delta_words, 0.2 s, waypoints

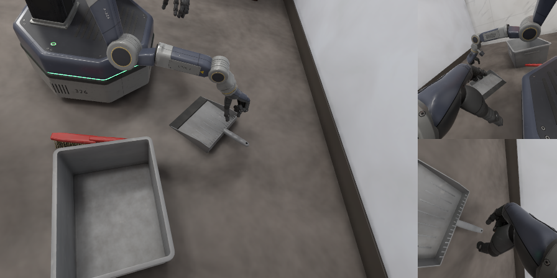R 248 756 607, 12 89 -44, 80 17 57, 29, tips 15 16 125, 15 77 125, 6 44 74, -10 40 66, -22 39 60. L -46 602 1003, -20 86 -47, -51 32 80, 96, tips 15 12 123, 21 -106 124, 4 -106 125, -13 -107 122, -28 -104 102. Camera 921, 16 83 53, 98 -19 0

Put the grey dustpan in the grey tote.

R right 5 down 35 away 15 tipnear 7 ccw 14 tipright 1 close 1t500499500i500500500m500500500r500500501l501500500 L right 1 away 1 tipaway 0
